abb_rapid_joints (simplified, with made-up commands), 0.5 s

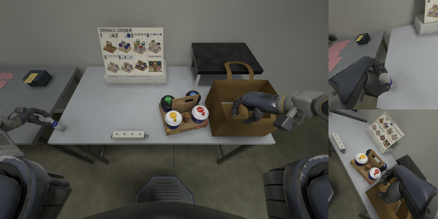R joints 105 98 -82 130 103 -54 -4, 339 -279 322, 0 0 -100, 88 48 0, 24, tips 15 27 124, 24 66 126, 6 66 125, -10 40 66, -22 39 60. L joints 77 46 -30 54 52 -67 -23, 439 631 120, 16 -27 -95, -87 -49 0, 29, tips 15 -21 124, 24 -63 126, 6 -66 125, -10 -40 66, -22 -39 59. Torso joints 671. Base. Head 0 56. Camera 103 0 720, 56 0 -83, 0 -100 0
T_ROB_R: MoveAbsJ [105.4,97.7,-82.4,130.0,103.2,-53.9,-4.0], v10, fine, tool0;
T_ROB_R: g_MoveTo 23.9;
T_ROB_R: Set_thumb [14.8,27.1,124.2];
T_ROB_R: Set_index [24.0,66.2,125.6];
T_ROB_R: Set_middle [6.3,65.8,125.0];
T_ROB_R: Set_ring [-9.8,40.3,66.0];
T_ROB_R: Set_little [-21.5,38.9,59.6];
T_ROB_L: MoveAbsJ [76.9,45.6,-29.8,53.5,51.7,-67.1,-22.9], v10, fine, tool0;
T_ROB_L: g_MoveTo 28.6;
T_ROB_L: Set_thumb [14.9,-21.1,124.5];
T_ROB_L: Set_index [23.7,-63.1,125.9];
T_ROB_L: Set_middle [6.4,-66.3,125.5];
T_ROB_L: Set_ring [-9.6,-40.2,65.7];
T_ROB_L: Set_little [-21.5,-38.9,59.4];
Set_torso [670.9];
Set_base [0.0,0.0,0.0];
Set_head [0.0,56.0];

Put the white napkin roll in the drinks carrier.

T_ROB_R: Set_thumb [14.9,27.0,124.2];
T_ROB_R: Set_middle [5.8,65.5,124.9];
T_ROB_R: Set_ring [-9.8,40.3,65.7];
T_ROB_R: Set_little [-21.1,39.4,59.2];
T_ROB_L: MoveAbsJ [77.1,46.2,-29.6,55.0,51.4,-68.8,-21.5], v30, fine, tool0;
T_ROB_L: g_MoveTo 8.9;
T_ROB_L: Set_thumb [17.1,-44.1,118.1];
T_ROB_L: Set_index [22.0,-51.7,121.7];
T_ROB_L: Set_middle [5.5,-56.3,121.2];
T_ROB_L: Set_ring [-9.5,-40.2,60.6];
T_ROB_L: Set_little [-20.8,-39.5,54.8];
Set_base [0.2,0.2,0.0];
